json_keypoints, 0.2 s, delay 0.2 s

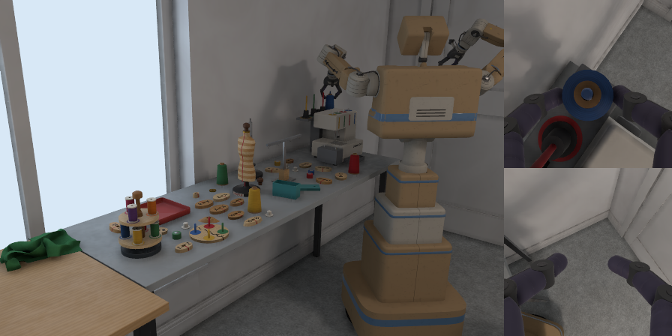R 484 -325 480, 68 18 -71, 25 -97 0, 37, tips 0 -27 146, 0 26 146. L 638 257 307, 52 -7 -85, -13 -99 0, 40, tips 0 28 145, 0 -28 146. Base. Camera -2035 889 721, 95 -6 -30, -7 -100 0
{"right": {"points": [402.4, -346.1, 565.6, 477.0, -297.1, 480.5, 491.3, -352.0, 480.4], "thumb": [0.0, -27.2, 146.0], "index": [0.0, 26.2, 146.5]}, "left": {"points": [576.1, 265.6, 409.1, 634.4, 227.6, 306.9, 642.3, 286.7, 306.8], "thumb": [0.0, 28.3, 145.4], "index": [0.0, -27.8, 146.2]}, "base": [0.0, 0.0, 0.000]}

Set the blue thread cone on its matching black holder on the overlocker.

{"right": {"points": [402.7, -345.9, 565.6, 477.2, -296.9, 480.4, 491.6, -352.0, 480.3], "thumb": [0.0, -27.6, 146.0], "index": [0.0, 26.0, 146.5]}, "left": {"points": [576.5, 265.8, 407.2, 633.5, 221.7, 304.7, 643.1, 293.3, 304.6], "thumb": [0.0, 34.2, 145.4], "index": [0.0, -33.8, 146.3]}, "base": [0.0, -0.1, 0.000]}
